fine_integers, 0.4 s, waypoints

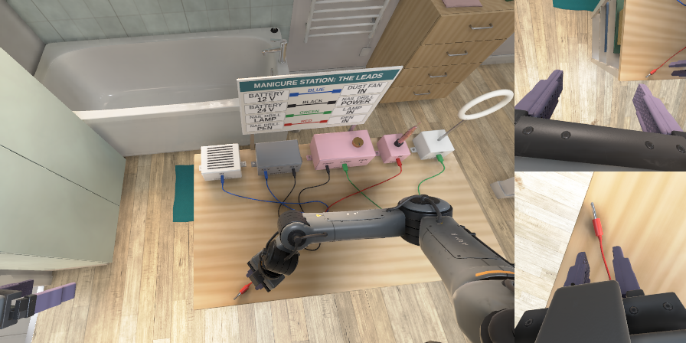R 212 -12 927, -13 37 -92, 94 33 0, 34. L 328 376 1215, 16 -27 -95, -37 -91 20, 94. Base. Head -19 66. Camera 216 -19 1726, 38 -13 -91, -33 -94 0
21222,-1204,92688,-16179,-22853,-3281,3395,32821,37568,121531,28357,-5123,3049,9400,0,0,0,-3343,11512

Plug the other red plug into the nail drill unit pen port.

20503,1051,90748,-15603,-23246,-3115,3395,32796,37561,121528,28266,-5274,3002,9400,24,-12,9,-3348,11513
